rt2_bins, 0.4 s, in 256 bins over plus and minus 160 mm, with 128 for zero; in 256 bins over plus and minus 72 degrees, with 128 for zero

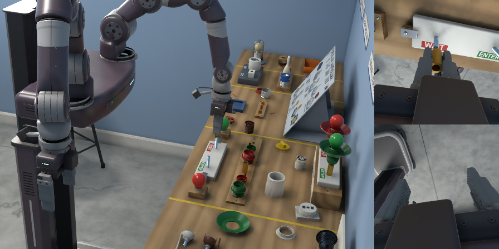R 189 -524 1067, 0 0 -100, 0 -100 0, 94. L 428 210 903, -1 0 -100, 0 -100 0, 17. Base. Camera 690 -1415 1792, -20 86 -47, 97 25 5

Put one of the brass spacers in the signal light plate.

0 128 128 128 128 128 128 0 128 129 116 129 127 128 224 128 128 128
